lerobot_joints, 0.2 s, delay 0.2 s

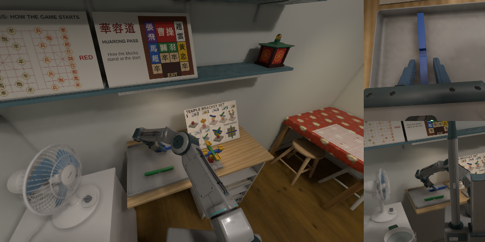R joints -22 78 47 55 -81 91 -45, 635 316 24, 26 -56 -79, -91 -41 -1, 34. Torso joints 550. Base. Camera 10 155 746, 80 5 -60, 6 -100 0
{"j1.pos": -21.6, "j2.pos": 77.6, "j3.pos": 46.7, "j4.pos": 54.5, "j5.pos": -80.7, "j6.pos": 90.5, "j7.pos": -45.1, "grip.pos": 31, "t1.pos": 549.9, "forward.pos": 0.0, "left.pos": 0.0, "turn_left.pos": 0.0}

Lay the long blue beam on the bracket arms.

{"j1.pos": -21.7, "j2.pos": 77.5, "j3.pos": 46.7, "j4.pos": 54.5, "j5.pos": -80.7, "j6.pos": 90.6, "j7.pos": -45.1, "grip.pos": 7, "t1.pos": 549.9, "forward.pos": 0.1, "left.pos": 0.0, "turn_left.pos": 0.0}
